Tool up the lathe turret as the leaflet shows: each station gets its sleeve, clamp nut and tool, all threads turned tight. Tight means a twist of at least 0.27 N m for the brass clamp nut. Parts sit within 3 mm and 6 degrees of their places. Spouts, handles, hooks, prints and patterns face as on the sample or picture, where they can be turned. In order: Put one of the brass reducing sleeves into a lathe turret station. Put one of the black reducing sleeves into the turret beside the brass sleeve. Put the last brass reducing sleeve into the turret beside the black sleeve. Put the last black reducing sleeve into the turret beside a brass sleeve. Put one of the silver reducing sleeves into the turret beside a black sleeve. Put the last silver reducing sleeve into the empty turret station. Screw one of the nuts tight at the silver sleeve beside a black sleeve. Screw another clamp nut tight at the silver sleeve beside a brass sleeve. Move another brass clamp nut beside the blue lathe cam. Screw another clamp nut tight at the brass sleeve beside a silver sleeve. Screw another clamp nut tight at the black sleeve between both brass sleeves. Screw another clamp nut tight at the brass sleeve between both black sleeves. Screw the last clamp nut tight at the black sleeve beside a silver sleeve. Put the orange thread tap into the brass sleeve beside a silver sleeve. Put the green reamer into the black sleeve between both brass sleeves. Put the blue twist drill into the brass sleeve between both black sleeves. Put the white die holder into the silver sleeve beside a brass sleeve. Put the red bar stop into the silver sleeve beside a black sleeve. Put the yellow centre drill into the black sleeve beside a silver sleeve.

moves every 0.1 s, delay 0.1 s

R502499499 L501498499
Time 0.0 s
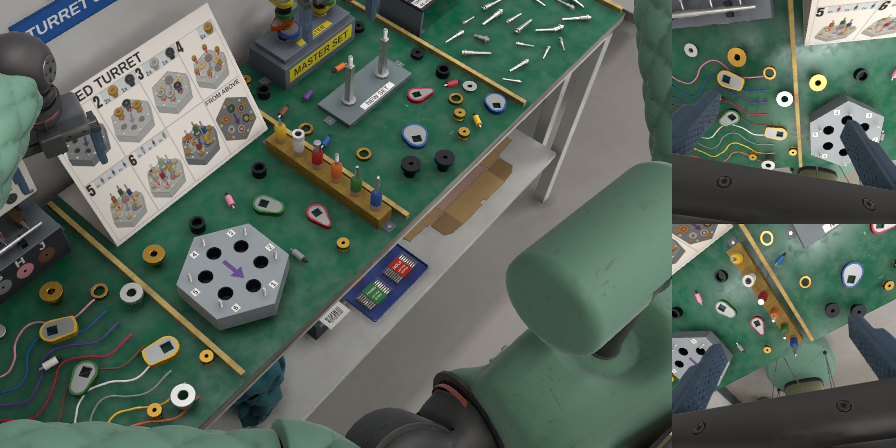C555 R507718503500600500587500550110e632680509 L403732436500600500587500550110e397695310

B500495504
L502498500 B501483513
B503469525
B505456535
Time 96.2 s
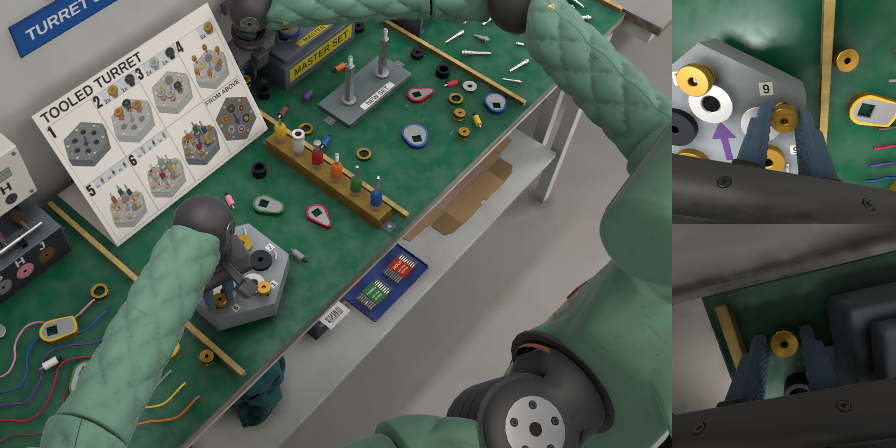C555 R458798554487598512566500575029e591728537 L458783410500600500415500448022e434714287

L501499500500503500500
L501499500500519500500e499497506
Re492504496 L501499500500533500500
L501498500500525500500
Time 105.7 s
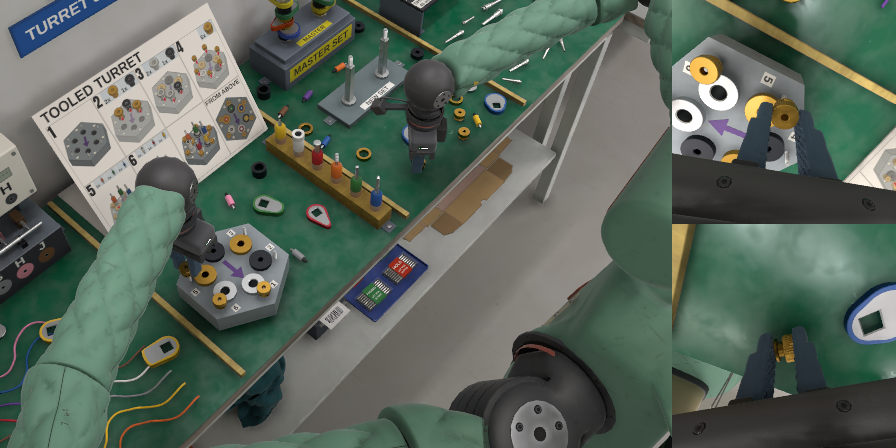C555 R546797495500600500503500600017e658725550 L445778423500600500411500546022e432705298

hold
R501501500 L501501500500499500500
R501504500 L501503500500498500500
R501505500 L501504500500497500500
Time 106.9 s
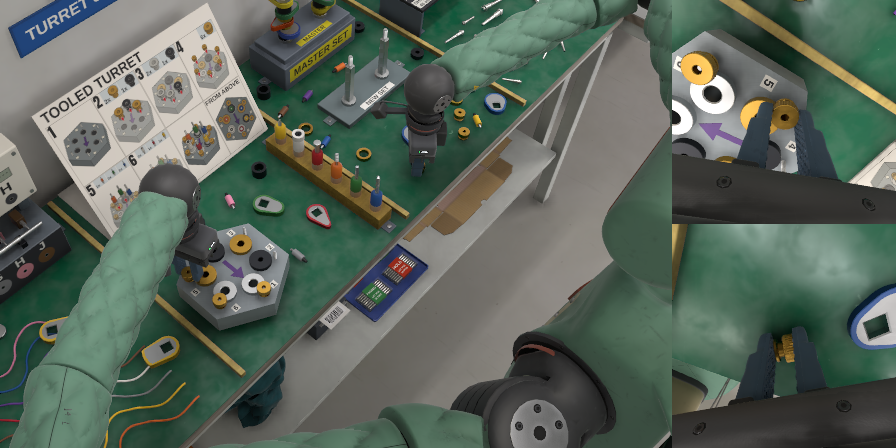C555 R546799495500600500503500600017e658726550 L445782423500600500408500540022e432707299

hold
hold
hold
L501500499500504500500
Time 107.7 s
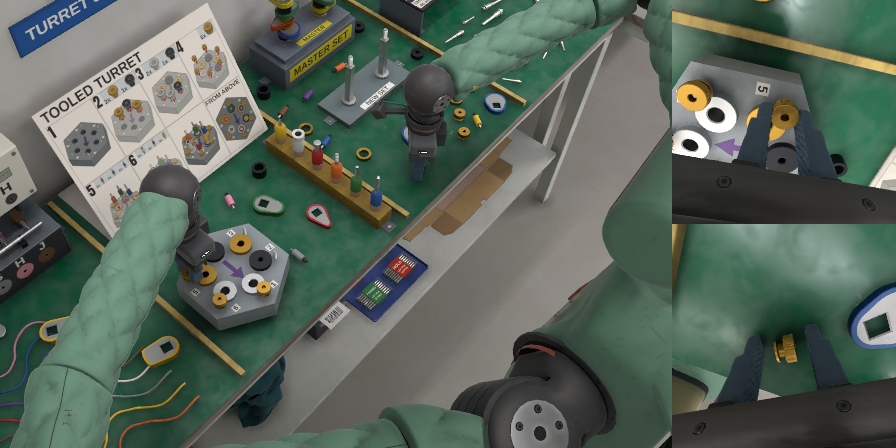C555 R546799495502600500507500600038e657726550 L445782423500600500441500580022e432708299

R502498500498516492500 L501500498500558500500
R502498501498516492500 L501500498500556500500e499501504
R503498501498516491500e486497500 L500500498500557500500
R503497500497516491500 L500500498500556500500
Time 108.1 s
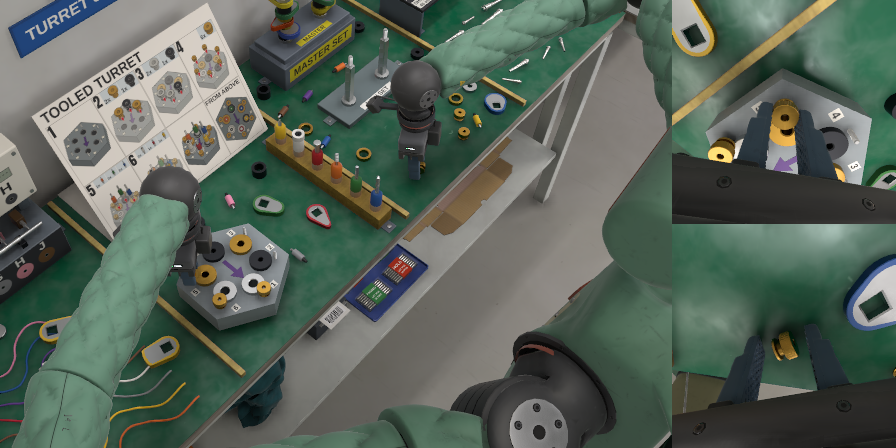C555 R547799495513599496528500596038e653725551 L445782422500600500510500600022e432708298

R502497500497516492500 L500500498500557500500
R502498501496516492500 L500500499500557500500
R503497500495516492500 L499500499500556500500e499502504
R503498500495516492500 L499499499500557500500
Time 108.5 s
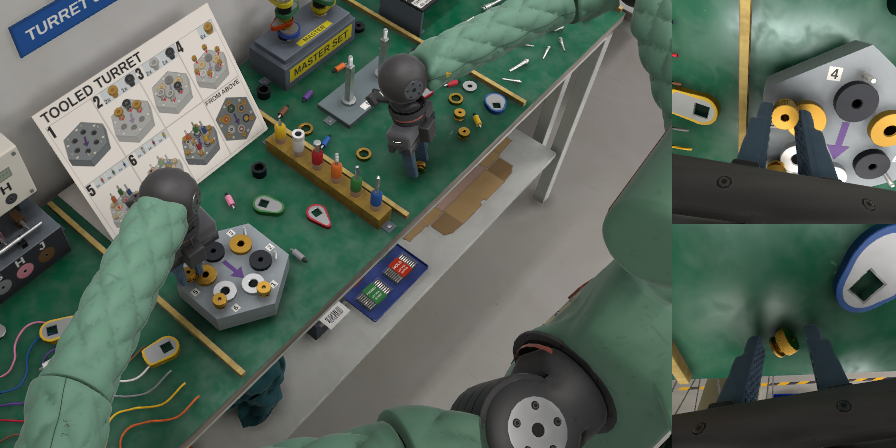C555 R547798496523596486550500587038e650724551 L445782422500600500581500559022e432710297

R502499500495516493500 L499499500500556500500e499501505
R501498500495516493500e497504500 L499499500500557500500
R502498500494516494500 L499499500500556501500
R501498500493516494500 L500499500500557501500
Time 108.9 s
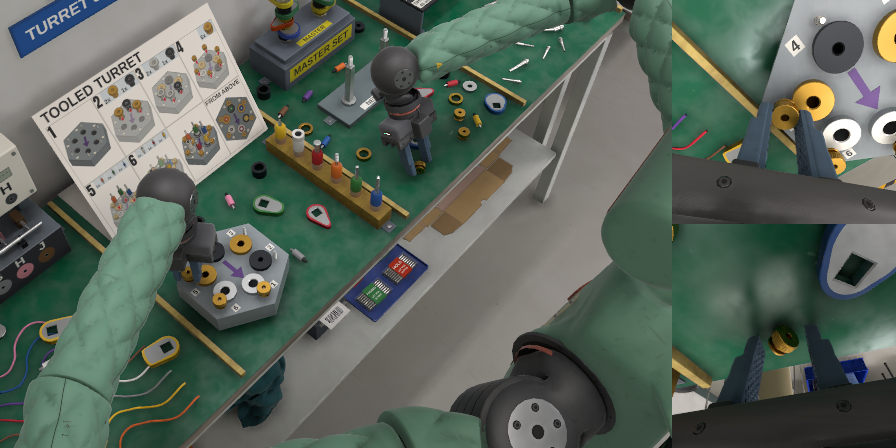C555 R548797496529592473569500572038e650726551 L444782422500600500598500480022e432710297

R501500499493516494500 L500499501500556500500e498501506
R501499499493517495500 L500499501500557500500
R502498499493516496500 L500499501500557501500
R501499500492516496500e508507500 L501499501500557500500e498501506
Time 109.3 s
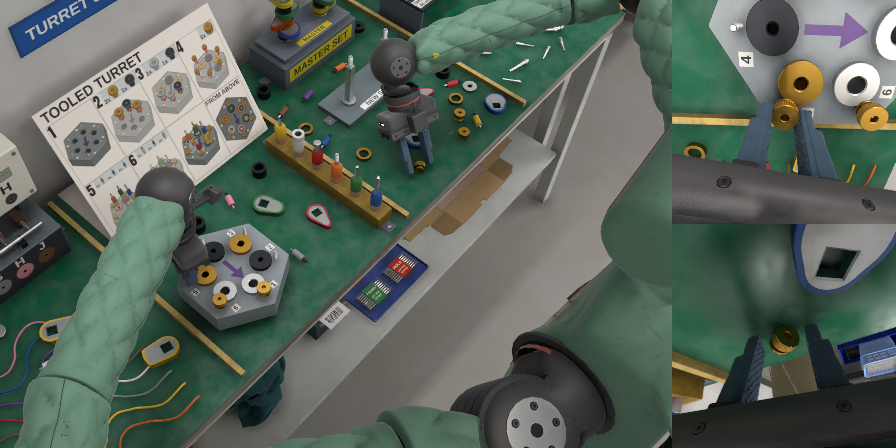C555 R548797495527586456585500553038e653729551 L444782422500600500551500414022e432711297

R500499500492516496500 L501499501500556500500
R501498500492516497500 L501499501500556500500e498500507
R501499499491516497500 L502499501500555500500
R501499499491517498500 L502499501500556500500
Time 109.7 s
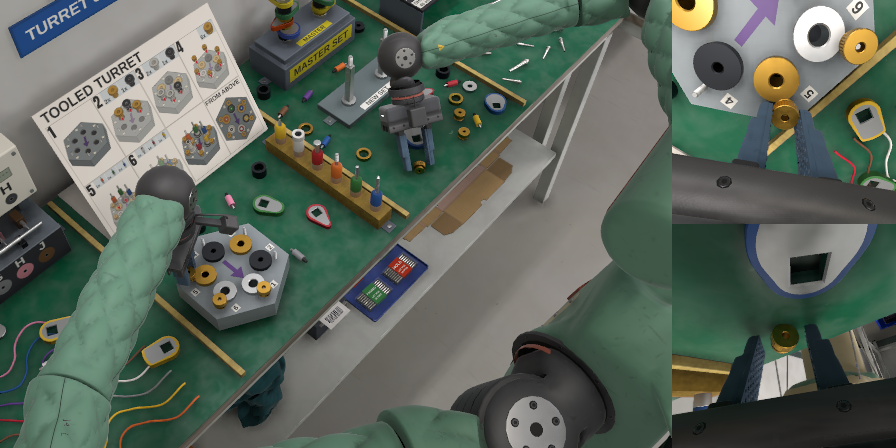C555 R548797495519578441595500531038e659731550 L444782423500600500470500405022e431711298

R501499499491516499500 L502499501500555500500e498502506
R501498500491516499500 L502499501500556500500
R501499500491516499500 L502499500500555500500e498502505
R500499500492515500500 L502499500500553500500
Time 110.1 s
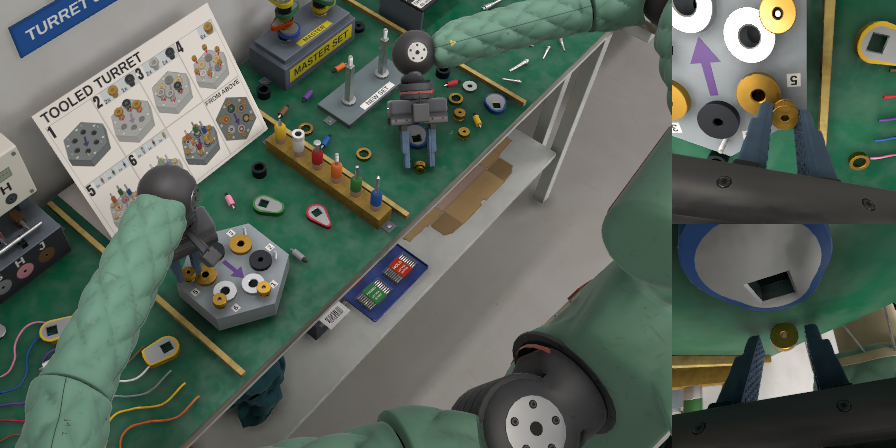C555 R548797495505569428600500507038e667736550 L444782423500600500410500457021e431712298

R500498500495509500500 L502499500500533500500
hold
hold
R501499499
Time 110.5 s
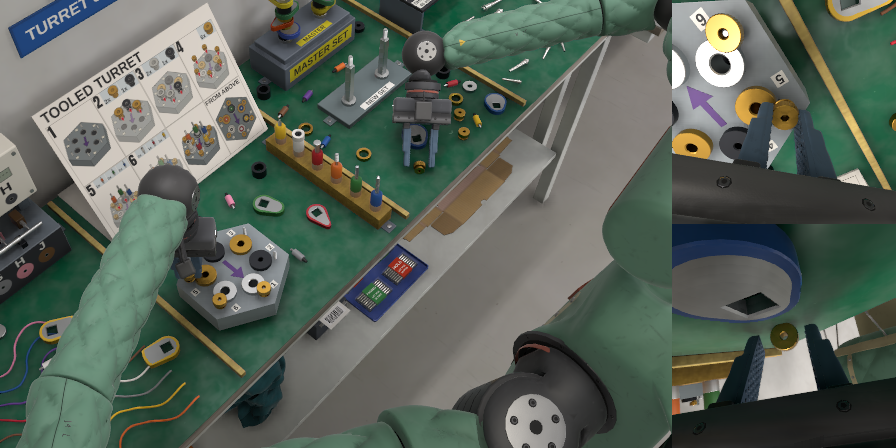C555 R547797495497564423600500496038e673738549 L444782423500600500400500496021e431713298

hold
R501499500
R501499500500500500492 L501499500500500500510
L501499500500500500508
hold
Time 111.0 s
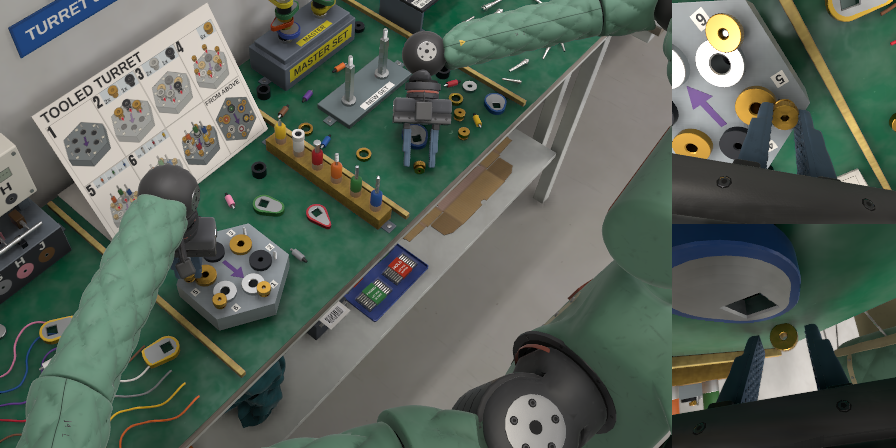C555 R548797495497564423600500496030e673738549 L444782423500600500400500496025e431713298

hold
R501500500 L501498499500488500500e499497505
R502502499500499501500 L501498498500466500500
R502502499 L501498499500450500500e499497504
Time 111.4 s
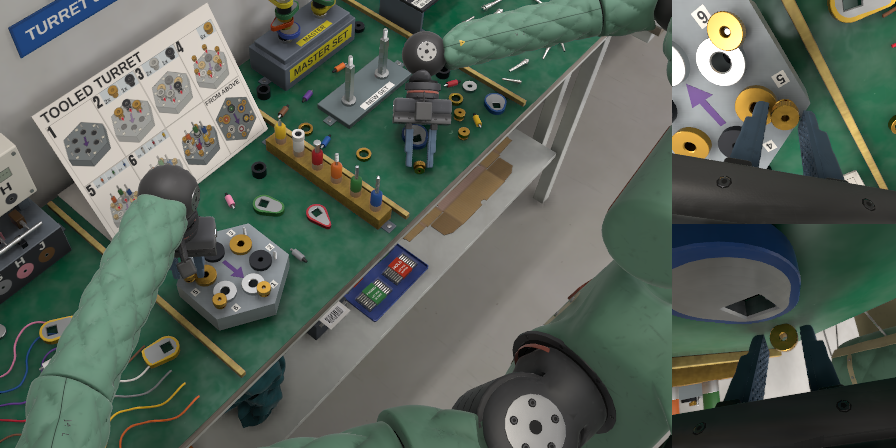C555 R548798495497564423600500496030e673738549 L444783423500600500402500482029e431713298

R501500500500499500500 L501499499500444500500
L501498499500444500500e499497505
L501499498500445500500
R501499499 L501498498500444500500
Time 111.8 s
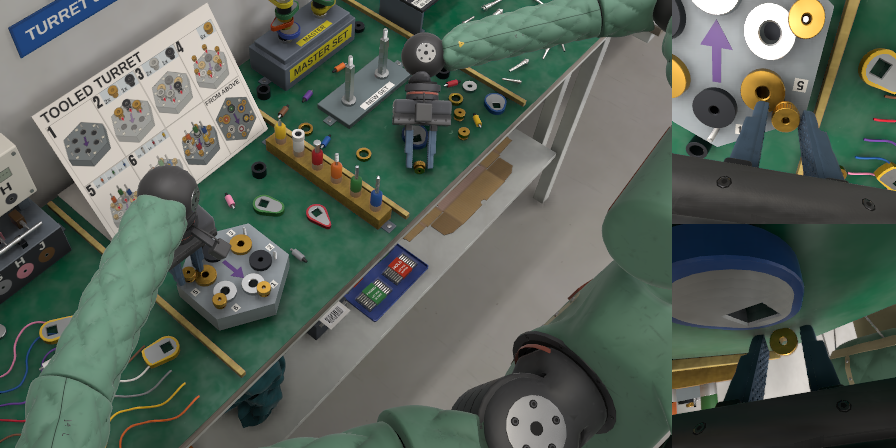C555 R548798495498564423600500497030e673739549 L444783423500600500437500422029e431712298

L501498499500443500500e499498505
L501498500500444500500
L501498500500444501500e499496507
L501499500500445500500
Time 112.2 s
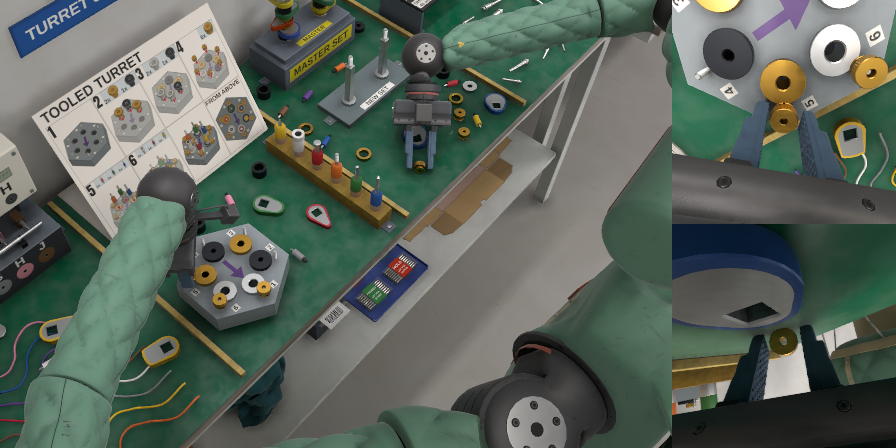C555 R548798495498564423600500497030e673739549 L444782423500600500517500401029e431711297

L501498500500444500500
L501498499500445500500e499496506
L501499499500444500500
L501498500500444500500
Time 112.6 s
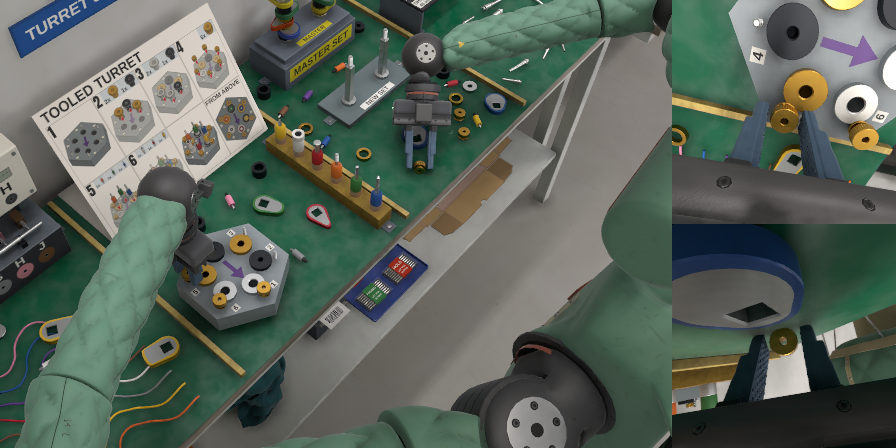C555 R548798495498564423600500497030e673739549 L444782423500600500584500445029e432710298

L501498500500443500500e498499505
L501498499500444500500
L501499499500444500500e499496506
L501499500500445500500
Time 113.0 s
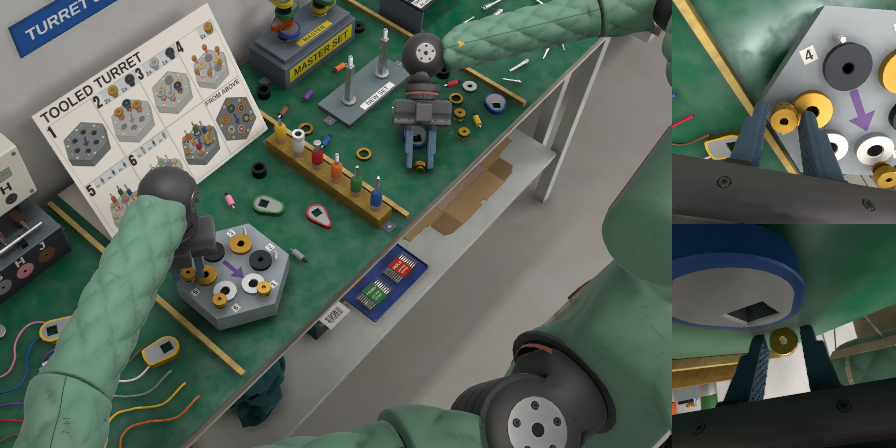C555 R548798495498564423600500497030e673738549 L444782422500600500597500525029e432710298

L501498500500444500500e499496506
L501498499500445500500
L501498500500445500500
L501499500500443500500e498499506
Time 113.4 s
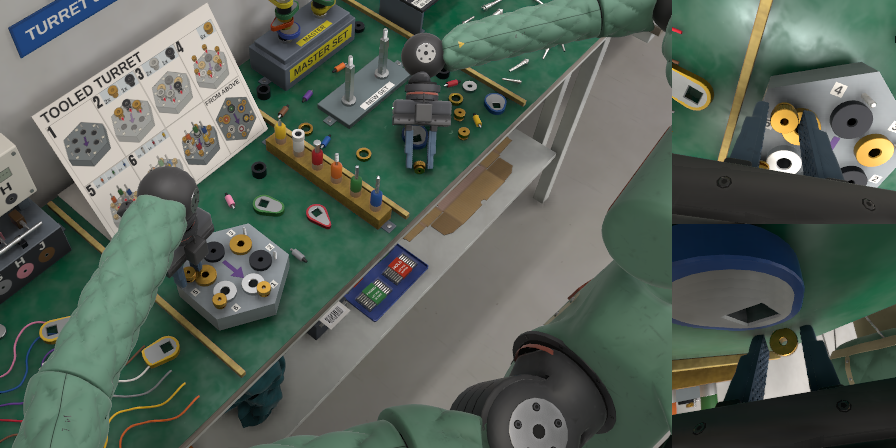C555 R548798495498564423600500497030e673739549 L444782422500600500547500588029e432709298

L501499499500445500500
L501498500500445500500e499496505
L501498500500444500500
L501498500500444501500e499496506
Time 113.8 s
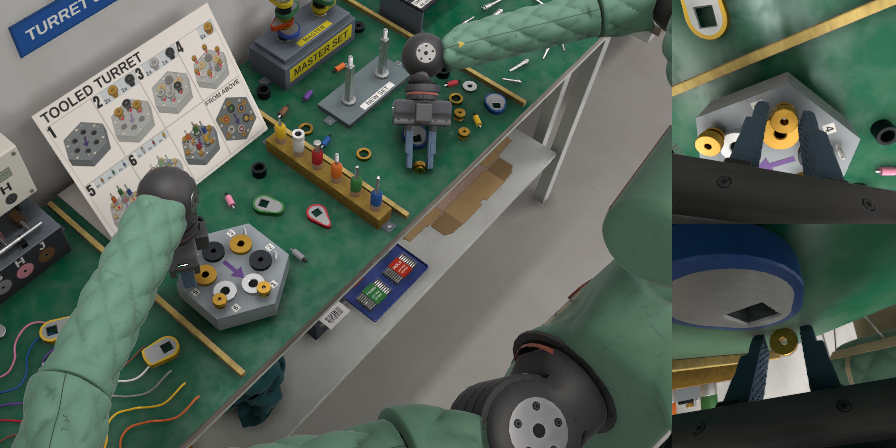C555 R548798495498564423600500497030e673739549 L444783422500600500456501590029e432708298

L501498499500445501500
L501498500501457500500
L501499500501478500500e499498506
hold
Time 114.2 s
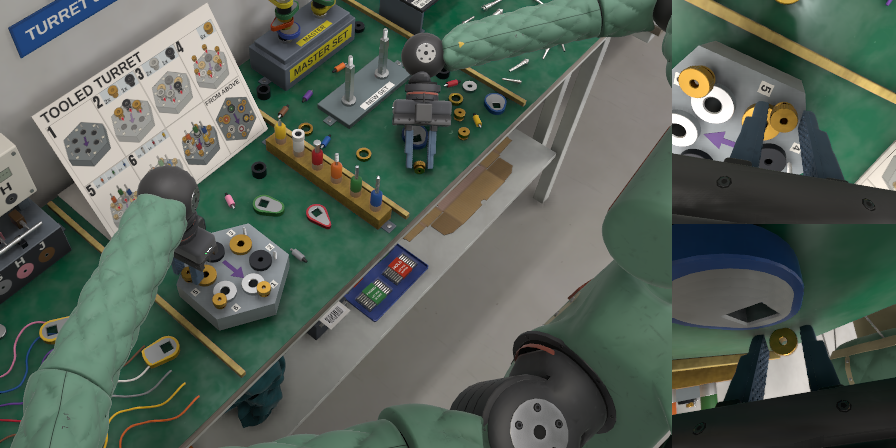C555 R548798495498564423600500497030e673739549 L444782423500600500410500545029e432707298

hold
hold
R501499500500500500470 L501498499500500500471
hold
hold
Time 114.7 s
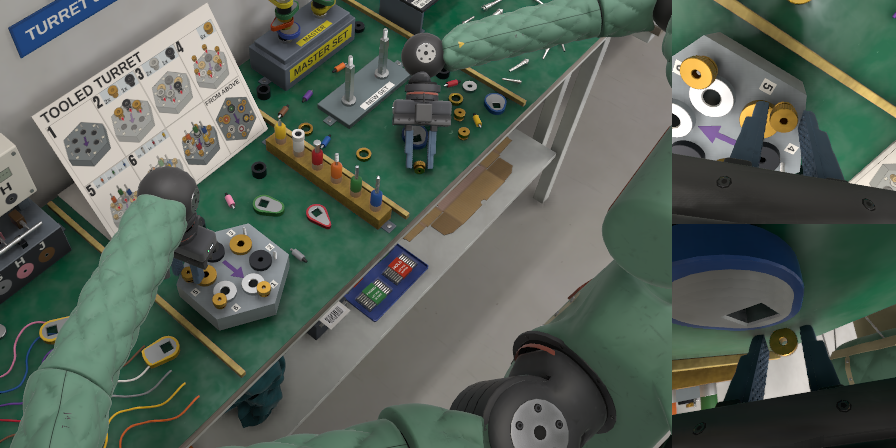C555 R548798495498564423600500497030e673739549 L444782422500600500408500540029e432707298

hold
hold
hold
L501499500500513500500
L501499500500535500500
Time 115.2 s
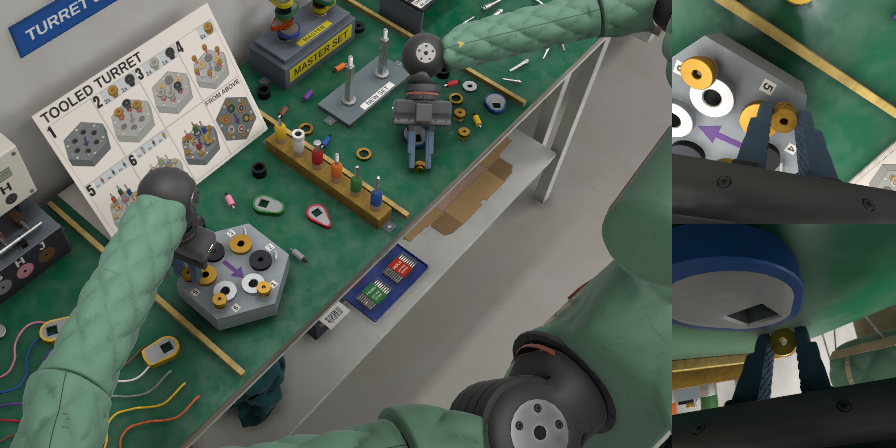C555 R548798495498564423600500497021e673739549 L444782422500600500409500541022e432707298

R501495499 L501499500500550500500e498502506
R501490499 L501499500500555500500
R501489500505500500500 L501499500500556500500e498501506
R501494501512500500500 L501499500500556500500
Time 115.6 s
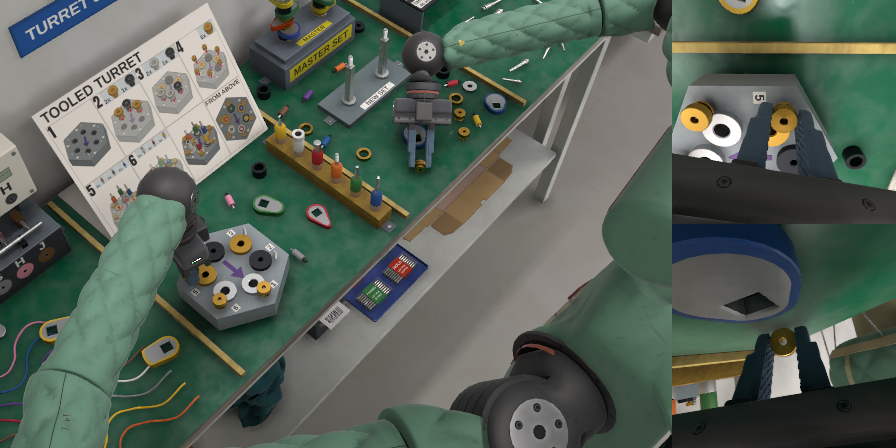C555 R548797495498564423600500497021e673738549 L444782422500600500451500587022e432708298

R501498500517500500500e493482502 L501499500500555501500e498501506
R500499500519500500500 L501499500500556501500
R501499500519500500500 L501499499500555500500e498503506
R501499501519500499500 L501499499500556500500
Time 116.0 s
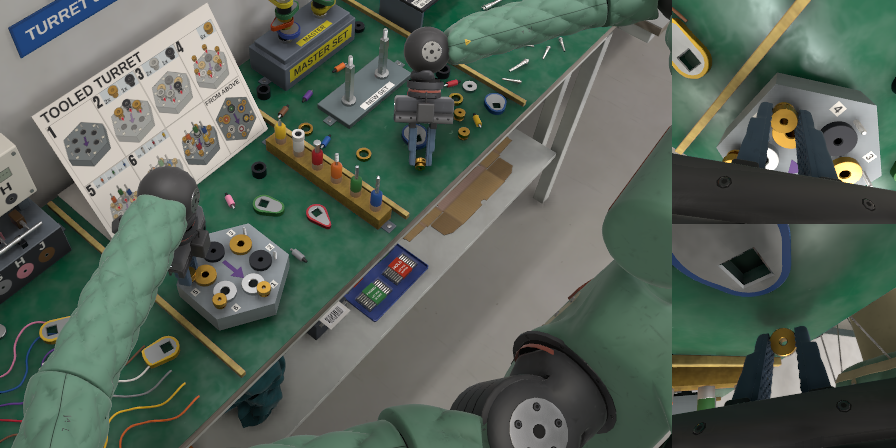C555 R548796495498581442600500497021e671729549 L444782423500600500540500592022e432709298

R501499501519500499500 L501499499500557500500e499500506
R500499500519500500500 L501499499500556500500
R501498500519500500500e485483501 L501499500500556500500
R501498500519500499500 L501499500500556500500
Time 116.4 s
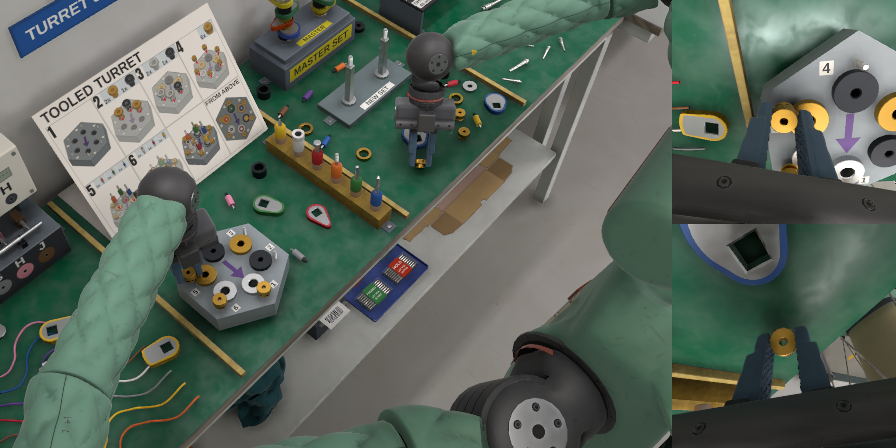C555 R548796496499594467600500497021e667721549 L444782423500600500595500531022e432710298

R501499500518500499500 L501499499500555500500e498503506
R501500500519500500500 L501499499500556500500
R501498501519500500500 L501499499500557500500e499500506
R501498500519500499500e475484500 L501499499500555500500
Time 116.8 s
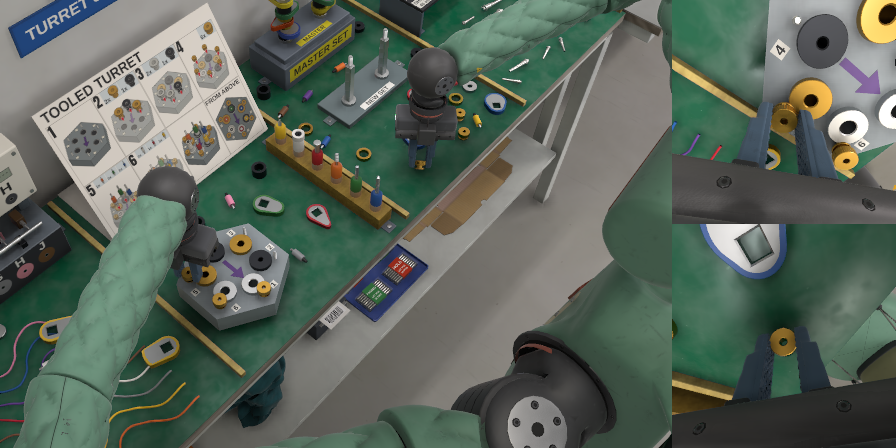C555 R548796496499600495600501497021e660714549 L444782423500600500587500450022e432710298

R501499500519500499500 L501499500500556500500
R501499500519500500500 L501499499500555501500
R501499501519500500500 L501499499500556501500e498503504
R501498501518500499500 L501499500500555500500
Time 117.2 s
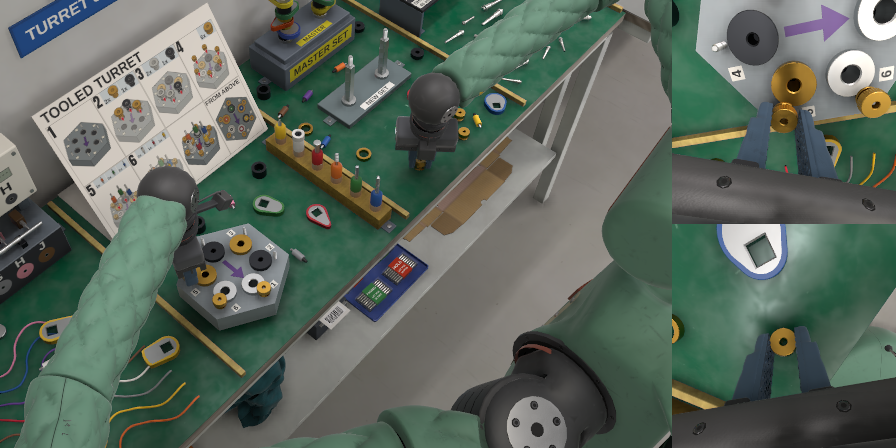C555 R548796496500598520600500497021e651709549 L444782422500600500532500405022e431711298

R501498500519500499500 L501499500500557500500e498502505
R501499499519500499500 L501499500500556500500
R501498500519500500500 L501499500500557500500e499499506
R501498501519500500500 L501499500500556500500
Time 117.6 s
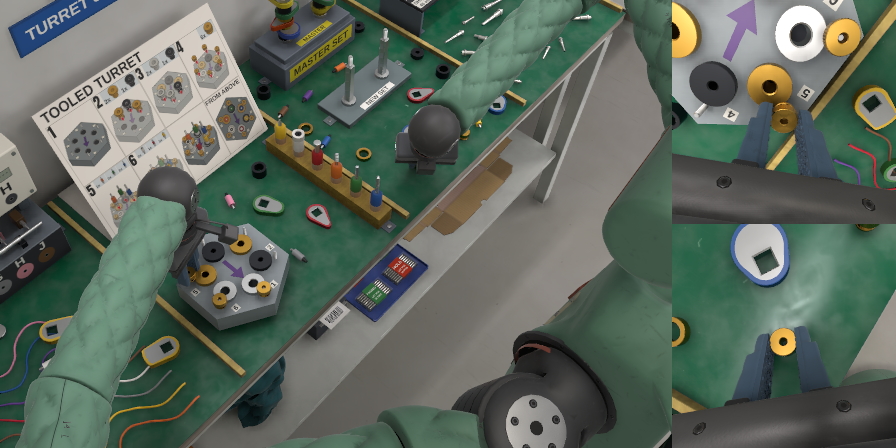C555 R548796496501587549600500497021e634704547 L444783422500600500443500418022e431712298

R502500501515500500500 L501499500500555500500
R501504500e481499497 L501499500500555500500e499502504
R501506499e491502499 L501499500500543500500
R501504500e495504499 L501499500500522500500
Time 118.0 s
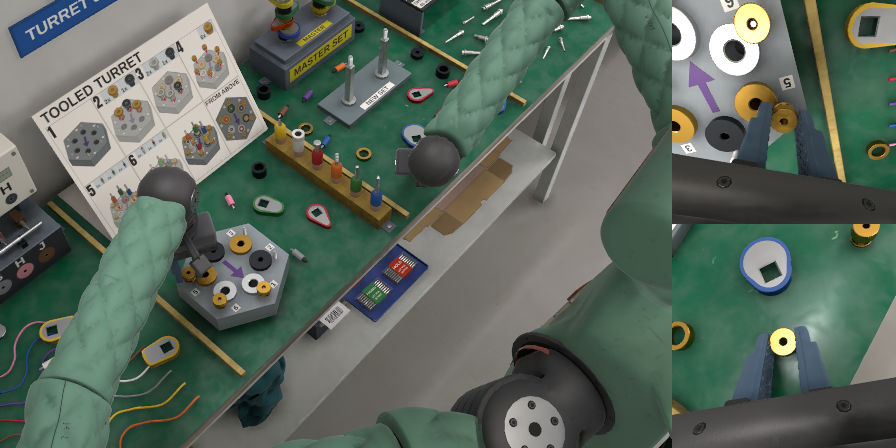C555 R548797497501578563600501497021e626703545 L444783422500600500403500477022e431713298

R501502500e498505500
R501500500500500500500
hold
hold
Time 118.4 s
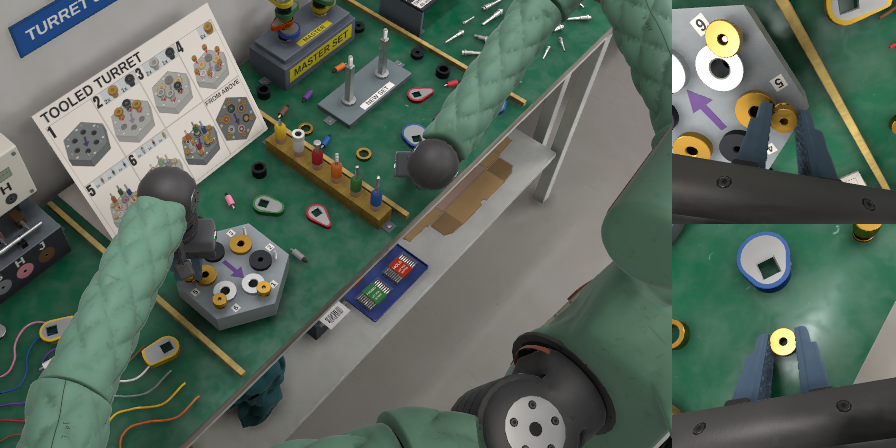C555 R548798497501578563600500497021e625703545 L444783422500600500400500496022e431713298

R501499500500500500511 L501499500500500500510
L501499500500500500507
hold
hold
